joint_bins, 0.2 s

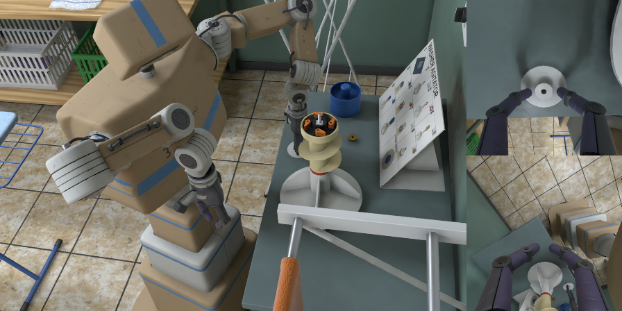R joints 144 28 -111 124 -68 41 21, 300 -199 347, 0 0 -100, -96 27 0, 14, tips 0 -15 146, 0 15 147. L joints 84 65 -122 124 -58 -24 -109, 233 374 25, 0 0 -100, 30 -96 0, 41, tips 0 29 146, 0 -28 146. Torso joints 494. Base. Camera 814 -750 1325, -42 55 -72, 86 50 -13

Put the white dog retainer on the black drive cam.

128 128 128 128 128 128 128 29 128 128 128 128 128 128 126 128 129 126 129 127 127 64 128 127 128 128 128 128 128 128 128 128
